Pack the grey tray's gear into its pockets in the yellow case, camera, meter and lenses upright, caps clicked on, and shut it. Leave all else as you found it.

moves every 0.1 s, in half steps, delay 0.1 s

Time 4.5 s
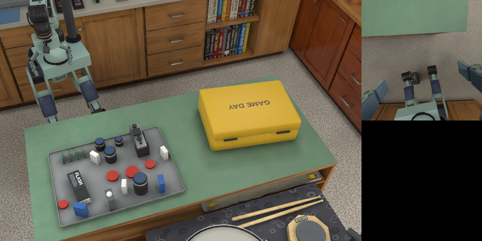C548 R367796593500600499413500450138e345740678

hold
R500498500
R500490500e500490500
R500478500e500476500
R500468500e500466500
R500460500e500462500
R500452500e501460498
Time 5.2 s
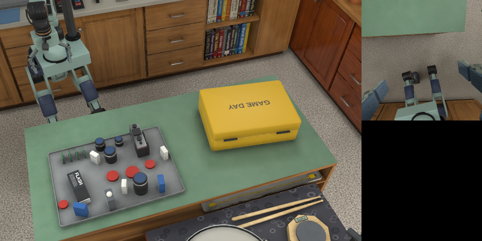C548 R367792593500600499413500450138e345736678

R500450500e501460498
R500456500e500460500
R500460500e500460500
R500460500e500460500
R500460500e500460500
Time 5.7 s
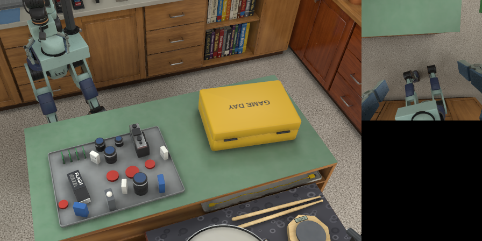C548 R366779593500600499413500450138e346725677

R500462500e500460500
R500462500e500460500
R500462500e500460500
R500460500e500460500
R500462500e500460500
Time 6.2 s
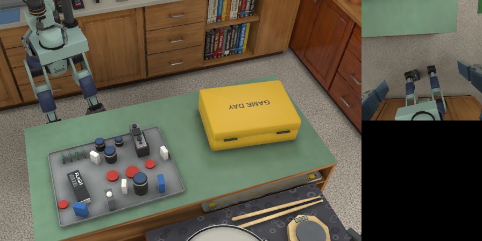C548 R366767593500600499413500450138e346711677

R500462500e500460500
R500460500e500460500
R500458500e500460500
R500460500e500460500
R500460500e500460500
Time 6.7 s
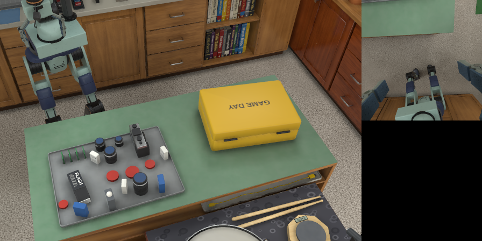C548 R366755593500600499413500450138e346700677

R500460500e500460500
R500462500e500460500
R500466500e500460500
R500472500e499460502
R500482500e499472502
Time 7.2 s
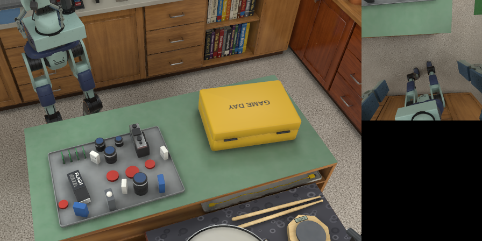C548 R366745593500600499413500450138e345689678

Re500488500
hold
hold
hold
R500498500
B501502500
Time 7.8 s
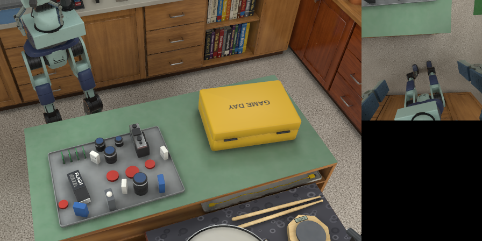C548 R366744593500600499413500450138e345688678

B503504499
B505507498
B507511497
B509514496
B511517495
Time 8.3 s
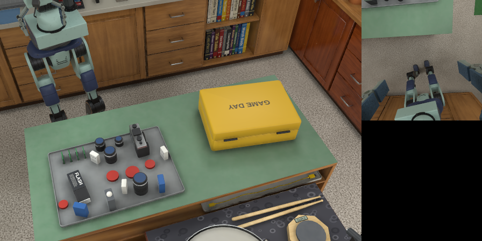C548 R370744593500600499413500451138e349688677

B513519494
B514522494
B516525493
B517527493
B519528492
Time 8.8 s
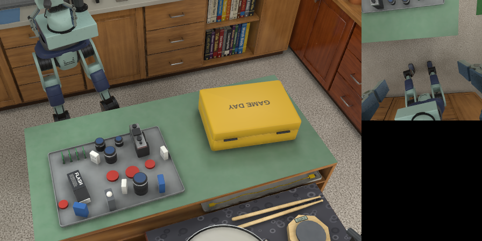C548 R383744591500600499412500453138e365688676

B520531491
B521533491
B523534490
B524535490
B524536490
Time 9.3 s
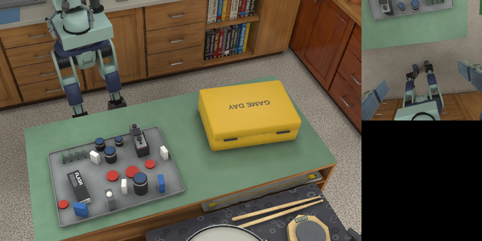C548 R401744587500600499410500456138e386688673

B524537490
B525538489
B525538489
B525538489
B525539489
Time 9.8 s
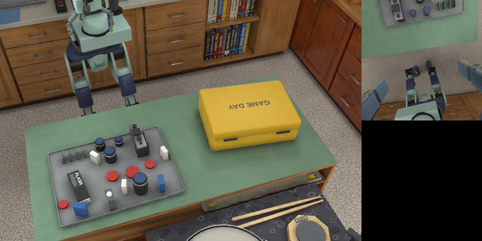C548 R419744583500600499409500460138e405688670

B525538490
B524537490
B524536490
B524535490
B522534490
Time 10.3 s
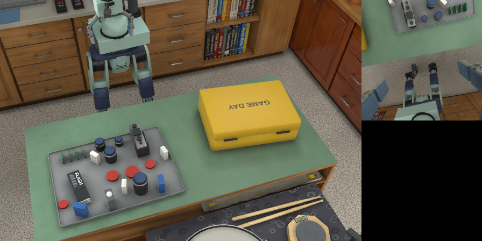C548 R441744578500600499407500464138e433688664

B521533490
B520530491
B519528492
B517527493
B516525494
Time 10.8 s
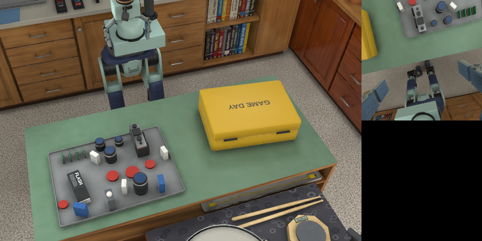C548 R455744573500600499406500466138e448688661

B514522494
B512519494
B511516495
B509513496
B507510497
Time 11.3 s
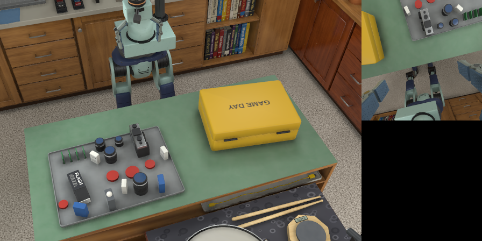C548 R465744570500600499405500468138e461688657

B505508498
B503505499
hold
hold
R515506504
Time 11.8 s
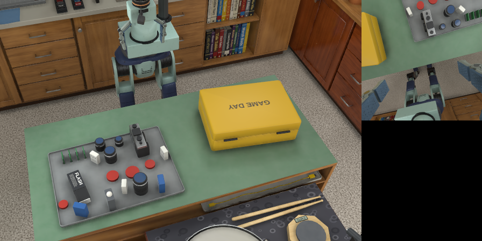C548 R468744569500600499405500469138e465688656

R536516505498502499500
R564528508496502499500
R583536512496502499500
R594540515496502499500
R596540515496502499500
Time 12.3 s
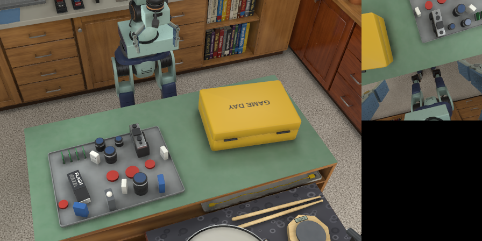C548 R486752572500600496404499471138e467687660

R598542516496502499500
R597542517496504499500
R594544518495504496500
R592548521495502496500
R592550527495502496500
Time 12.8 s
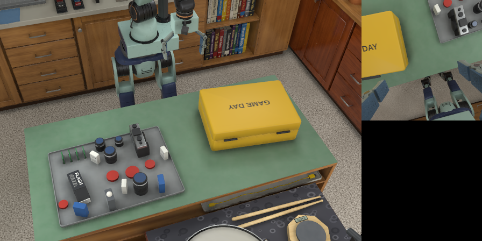C548 R510763576501600492404499474138e470687660

R591550528494502498500
R586552532494502498500
R585556536495502496500
R581556538495504496500
R579560541494504498500
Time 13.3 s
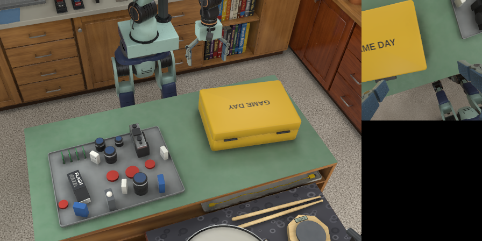C548 R535777584502599488403499476138e477689658

R576562545
R571562548497502498500
R569562551495502496500
R568562553494502498500
R569564554495502496500
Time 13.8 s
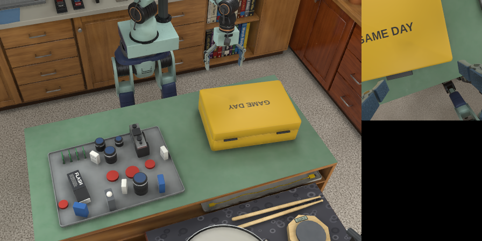C548 R557796599503598483402499480138e490693657

R567564550495502496500
R562564547495502496500
R558564543497502498500
R537554528
R516542512498500499500
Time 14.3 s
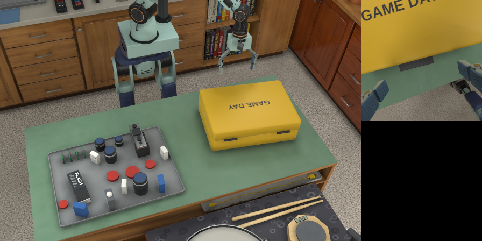C548 R573814611503598480402500482138e504699657

R502522501
hold
hold
hold
R502514497
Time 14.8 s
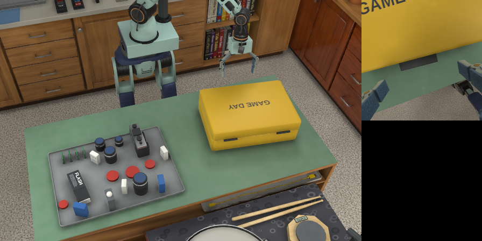C548 R573816611504598479402500482138e505700657

R506530492
R508542489
R508548486
R507544488
R506534492500500497500
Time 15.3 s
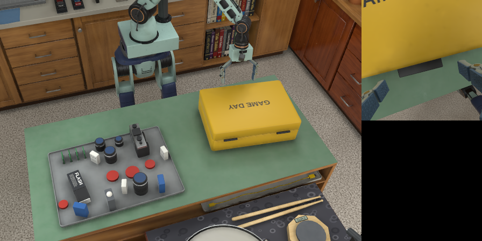C548 R575827608504598479402500482138e511705653

R504518495
hold
hold
R500500500500500500460
R500500500500500500460
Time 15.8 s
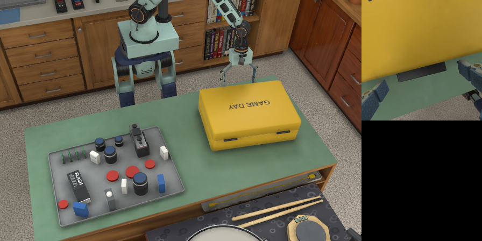C548 R576830607505598479402501482136e512706653

R500500500500500500460
R500500500500500500467
hold
hold
hold
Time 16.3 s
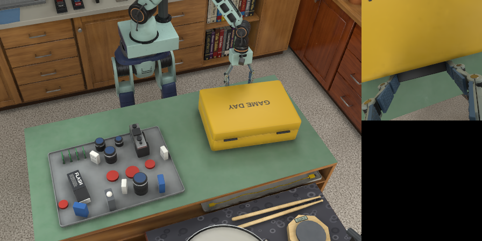C548 R576830607505598479402501482100e512706653

R500500500500500500494
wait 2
R501482498497500500500
R501462496494500501500
R503430490490500497500
R505408484485500496500
R506398475484500495500
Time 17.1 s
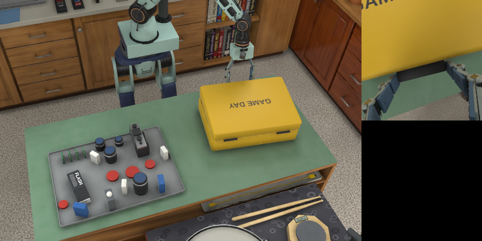C548 R576817606505596474402500482099e507701657

R508396466484500495500
R510398457482500497500
R510404450482500497500
R512410444484500495500
R513412435482500497500
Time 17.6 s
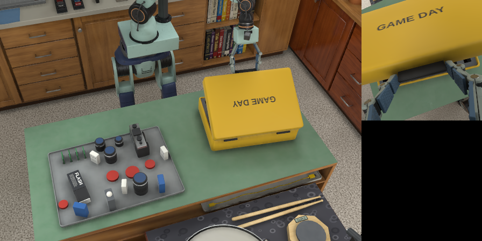C548 R578790594509592461402501481100e500696660

R515420426481500498500
R515426424482500497500
R517434418483502500500
R517442413483500500500
R518448406482500497500
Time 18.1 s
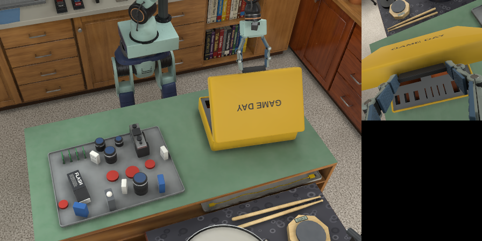C548 R582770572511585448402501481100e502698656

R519456402482500497500
R519468402483502500500
R519474397481502498500
R519484397482500497500
R519492394482500497500
